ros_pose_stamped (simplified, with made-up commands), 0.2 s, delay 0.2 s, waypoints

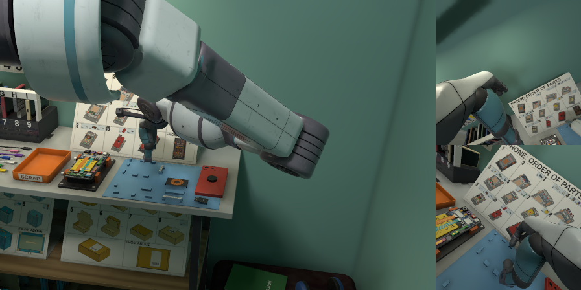R 653 -181 54, -1 1 -100, 99 15 -1, 20, tips 24 29 133, 25 87 136, 8 54 93. L 726 -4 509, 0 -1 -100, -100 0 0, 119, tips 22 14 152, 30 -130 154, 6 -130 154. Camera -634 -375 707, 91 -1 -42, 2 -100 7
right_pose: {position: {x: 0.6535, y: -0.1811, z: 0.0544}, orientation: {x: -0.652, y: -0.758, z: -0.002, w: 0.007}}
right_gripper: {position: 0.0205}
right_thumb: {thumb_x: 0.0240, thumb_y: 0.0295, thumb_z: 0.1334}
right_index: {index_x: 0.0252, index_y: 0.0866, index_z: 0.1356}
right_middle: {middle_x: 0.0083, middle_y: 0.0541, middle_z: 0.0931}
left_pose: {position: {x: 0.7258, y: -0.0041, z: 0.5090}, orientation: {x: 0.706, y: -0.708, z: 0.001, w: 0.003}}
left_gripper: {position: 0.1190}
left_thumb: {thumb_x: 0.0215, thumb_y: 0.0135, thumb_z: 0.1519}
left_index: {index_x: 0.0299, index_y: -0.1297, index_z: 0.1536}
left_middle: {middle_x: 0.0058, middle_y: -0.1302, middle_z: 0.1545}

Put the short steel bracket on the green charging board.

right_pose: {position: {x: 0.6640, y: -0.2331, z: 0.0384}, orientation: {x: -0.762, y: -0.647, z: 0.001, w: -0.004}}
right_gripper: {position: 0.0207}
right_thumb: {thumb_x: 0.0241, thumb_y: 0.0292, thumb_z: 0.1341}
right_index: {index_x: 0.0252, index_y: 0.0867, index_z: 0.1355}
right_middle: {middle_x: 0.0090, middle_y: 0.0541, middle_z: 0.0915}
left_pose: {position: {x: 0.7258, y: -0.0044, z: 0.5093}, orientation: {x: 0.707, y: -0.707, z: 0.000, w: 0.001}}
